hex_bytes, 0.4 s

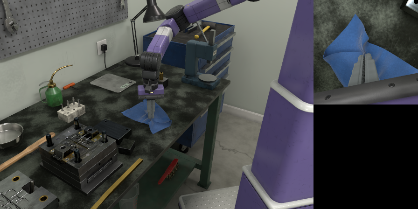R -19 693 1085, 0 100 0, -99 0 -11, 3. Camera 734, 1 51 86, 100 -1 0

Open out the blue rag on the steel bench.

7FD849908800800800FFF
